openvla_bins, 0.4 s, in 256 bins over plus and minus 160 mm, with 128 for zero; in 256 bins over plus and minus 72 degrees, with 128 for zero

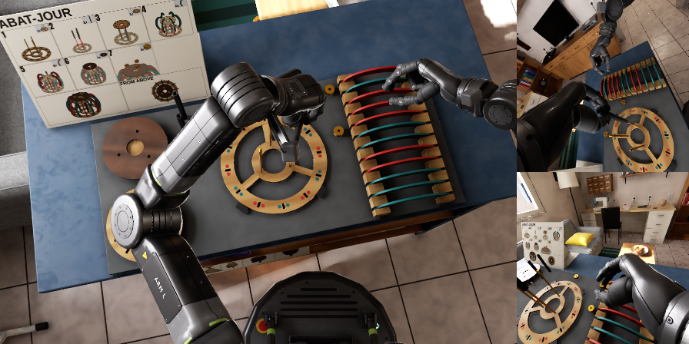R 276 -163 1007, -69 29 67, -24 -96 16, 14, tips 15 32 124, 24 61 126, 6 61 125, -10 40 66, -21 39 60. L 76 -97 896, 1 27 96, -85 50 -14, 5, tips 16 -37 124, 24 -57 125, 7 -57 125, -10 -43 56, -22 -42 51. Base. Camera 1165, -1 -27 -96

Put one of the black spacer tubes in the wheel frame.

128 128 128 128 128 128 37 128 128 128 128 128 128 128 128 128 128 128 128 128 128 128 128 129 132 128 128 128 0 128 128 128 128 128 128 128 128 128 128 128 128 128 128 128 128 128 128
